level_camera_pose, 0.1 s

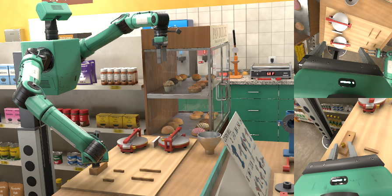R -265 576 1630, -15 50 85, 98 -1 18, 32. L 70 163 1959, 0 100 0, -25 0 -97, 110. Camera 651, -1 18 98, 100 5 0
R434644658485550585598499518032 L517541740500600500475500403110

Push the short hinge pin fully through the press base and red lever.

R433646660
